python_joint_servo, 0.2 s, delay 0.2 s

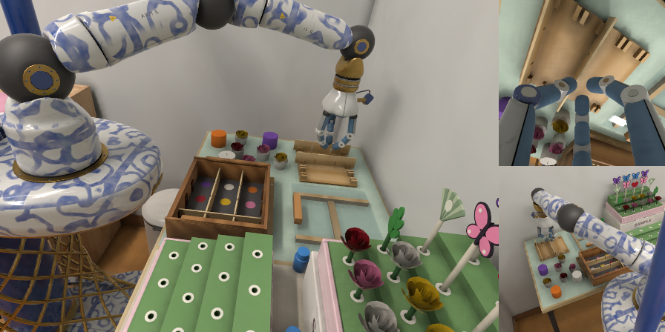R joints -45 68 -51 53 48 76 94, 622 260 880, 0 -1 -100, 2 -100 1, 15, tips 0 -15 147, 13 7 146, -13 8 146. Torso joints 524. Base. Camera 441 -452 1247, -3 83 -55, 99 9 8
arm.servo_j([-0.786, 1.190, -0.896, 0.932, 0.839, 1.329, 1.635])
arm.gripper.move(0.015)
arm.move_thumb(0.000, -0.015, 0.147)
arm.move_index(0.013, 0.007, 0.146)
arm.move_middle(-0.013, 0.008, 0.146)
torso.move(0.524)
base.move(0.000, 0.000, 0.000)

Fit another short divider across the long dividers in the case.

arm.servo_j([-0.785, 1.202, -0.884, 0.950, 0.848, 1.296, 1.622])
arm.gripper.move(0.014)
arm.move_thumb(0.000, -0.015, 0.146)
arm.move_middle(-0.013, 0.008, 0.147)
